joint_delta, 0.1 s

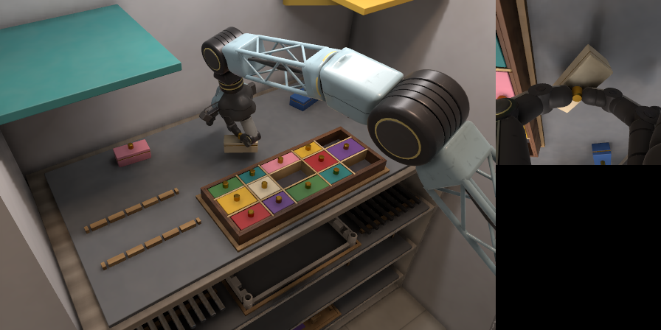R joints -7 45 -19 59 4 77 7, 894 -76 83, -1 -16 -99, 97 -25 3, 9, tips 0 -19 157, 30 111 168, 0 13 159, -30 111 168. Torso joints 312. Camera 316 611 793, 46 -58 -67, -78 -63 0

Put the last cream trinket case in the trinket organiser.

R510439505569481461428491t500510495i500492505m500483490r500492505
